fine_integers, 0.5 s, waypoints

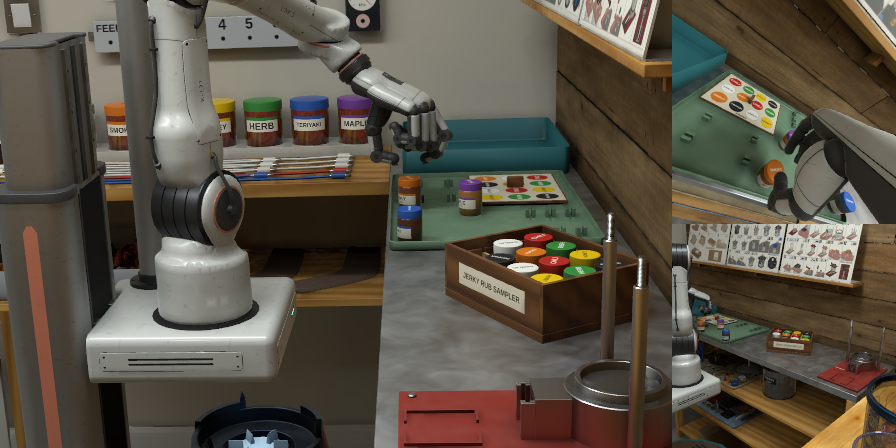R 388 332 87, 6 -2 -100, 98 -16 6, 21, tips 24 37 154, 24 97 156, 9 62 105, -14 57 94, -31 56 85. Base. Camera 410 -1591 509, -8 96 -26, 100 7 -4
38831,33226,8661,23530,19982,528,2083,2384,3709,15429,2382,9658,15611,925,6188,10525,-1386,5742,9365,-3063,5557,8493,0,0,0

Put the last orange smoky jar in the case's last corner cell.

38794,33222,7819,23530,19981,525,2475,2384,3409,15429,2382,9858,15610,926,6205,10474,-1388,5738,9288,-3038,5558,8507,-9,0,3
